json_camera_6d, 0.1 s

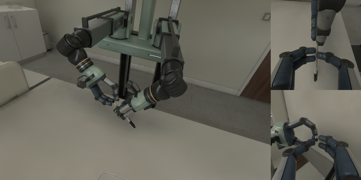R -88 36 563, 58 77 26, -77 41 49, 13, tips 0 -16 145, 12 15 146, -12 14 146. L -66 78 572, -76 38 53, 31 -51 80, 1, tips 0 10 129, 12 -8 131, -12 -7 132. Camera 502, 13 -82 -56
{"right": {"position": [-0.088, 0.036, 0.563], "rotation": [-0.270, 0.485, -0.831, -0.770, 0.410, 0.489], "gripper": 0.013, "thumb": [0.000, -0.016, 0.145], "index": [0.012, 0.015, 0.146], "middle": [-0.012, 0.014, 0.146]}, "left": {"position": [-0.066, 0.078, 0.572], "rotation": [-0.578, -0.773, -0.264, 0.309, -0.506, 0.805], "gripper": 0.001, "thumb": [0.000, 0.010, 0.129], "index": [0.012, -0.008, 0.131], "middle": [-0.012, -0.007, 0.132]}}

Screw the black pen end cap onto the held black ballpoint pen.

{"right": {"position": [-0.102, 0.021, 0.558], "rotation": [-0.270, 0.482, -0.834, -0.771, 0.410, 0.487], "gripper": 0.014, "thumb": [0.000, -0.017, 0.145], "index": [0.012, 0.015, 0.146], "middle": [-0.012, 0.014, 0.146]}, "left": {"position": [-0.066, 0.078, 0.572], "rotation": [-0.578, -0.772, -0.264, 0.309, -0.506, 0.805], "gripper": 0.000, "thumb": [0.000, -0.003, 0.120], "index": [0.012, 0.004, 0.124], "middle": [-0.012, 0.004, 0.125]}}
